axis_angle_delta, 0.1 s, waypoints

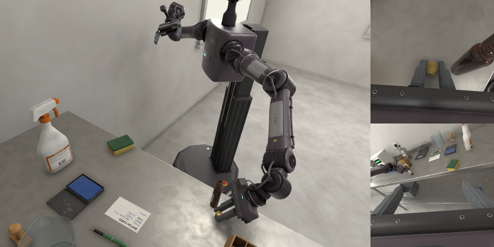R 367 -12 333, 32 90 -31, 82 -43 -39, 110. L 323 792 27, 65 -14 -74, -21 -98 -1, 21. Camera 600 1170 699, -25 -77 -59, -97 24 10

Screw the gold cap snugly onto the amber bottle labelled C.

right position: -0.1 -0.1 0.0; rotation: 0.73 -0.69 0.00 0.1
left position: -0.3 0.1 0.9; rotation: -0.66 -0.37 0.65 0.5; gripper: 0.0
